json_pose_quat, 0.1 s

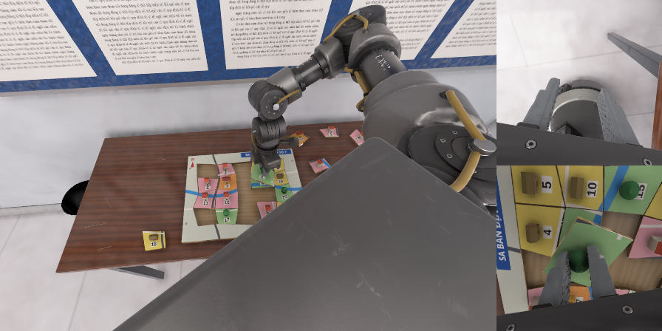R 378 -312 856, -1 0 -100, -97 23 1, 20. L 395 503 879, 0 0 -100, 60 -80 0, 44. Base. Head -37 57. Camera 106 -41 1472, 43 -32 -84, -60 -80 0
{"right": {"position": [0.378, -0.312, 0.856], "rotation": [0.002, 0.622, -0.783, -0.002], "gripper": 0.020}, "left": {"position": [0.395, 0.503, 0.879], "rotation": [0.002, 0.950, 0.314, -0.001], "gripper": 0.044}, "base": [0.000, 0.000, 0.000], "head": [-0.640, 0.999]}

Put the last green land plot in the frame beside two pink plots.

{"right": {"position": [0.431, -0.266, 0.857], "rotation": [0.001, 0.665, -0.747, -0.002], "gripper": 0.013}, "head": [-0.639, 0.999]}
